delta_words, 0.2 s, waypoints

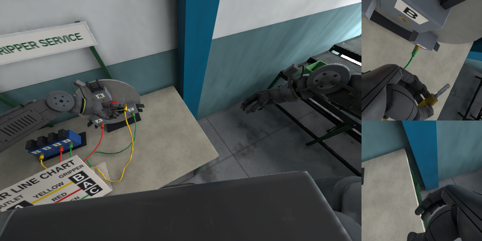R 244 356 275, -68 65 -35, 7 53 84, 27, tips 13 19 104, 20 59 106, 5 59 105, -8 34 55, -18 33 50. L -253 423 335, 96 17 21, 22 -95 -24, 9, tips 13 -28 104, 20 -50 105, 4 -50 105, -9 -36 47, -18 -35 43. Base. Camera 702, 0 84 53, 100 0 0

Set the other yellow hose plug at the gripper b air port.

R right 0t500500500i499501499m500500500r500500499l500499500 L left 63 down 17 near 15 tipnear 8 ccw 11 tipright 6 close 9t503480492i499510496m500510495r500500500l500500500 B500500500
